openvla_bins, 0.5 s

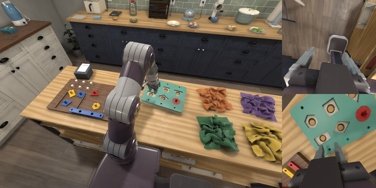R 89 -24 829, 14 49 86, 74 52 -42, 36. L -416 529 301, 0 63 78, 21 -76 61, 94. Base. Head -78 51. Camera 752, 0 -62 -78

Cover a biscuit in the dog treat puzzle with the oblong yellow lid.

36 117 137 136 95 79 96 128 128 128 128 128 128 255 128 128 128 128 128
